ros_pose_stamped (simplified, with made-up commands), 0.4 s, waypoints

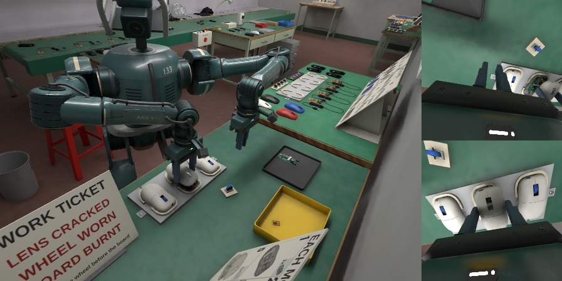R 399 12 70, 0 0 -100, 41 -91 1, 58. L 377 234 105, 0 -1 -100, 41 -91 1, 18. Base. Camera 931 -212 601, -71 41 -57, 46 89 7
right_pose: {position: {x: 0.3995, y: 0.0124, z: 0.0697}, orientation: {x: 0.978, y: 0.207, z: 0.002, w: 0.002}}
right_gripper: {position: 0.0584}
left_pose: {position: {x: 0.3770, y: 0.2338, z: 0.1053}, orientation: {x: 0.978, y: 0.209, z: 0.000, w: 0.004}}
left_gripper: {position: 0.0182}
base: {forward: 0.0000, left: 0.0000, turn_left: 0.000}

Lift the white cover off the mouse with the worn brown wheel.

right_pose: {position: {x: 0.4648, y: -0.0406, z: 0.0910}, orientation: {x: 0.978, y: 0.207, z: -0.004, w: 0.002}}
right_gripper: {position: 0.0420}
left_pose: {position: {x: 0.3843, y: 0.1857, z: 0.1008}, orientation: {x: 0.978, y: 0.209, z: 0.000, w: 0.003}}
base: {forward: -0.0001, left: 0.0000, turn_left: 0.000}
